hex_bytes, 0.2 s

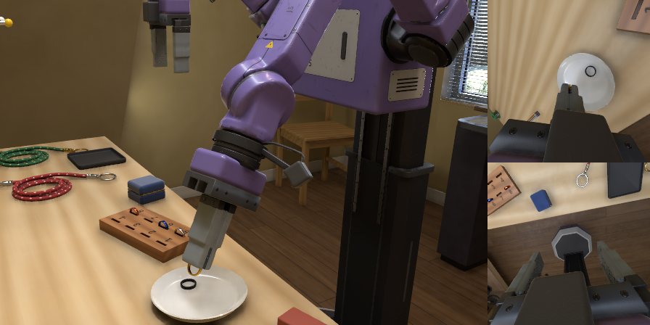R -142 113 956, 0 100 0, -52 0 85, 94. L -50 291 519, -33 87 -37, 57 50 65, 4. Camera 353, 1 31 95, 100 -2 0

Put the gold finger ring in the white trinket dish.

8008008008008008000007D08368628A481280EFFF
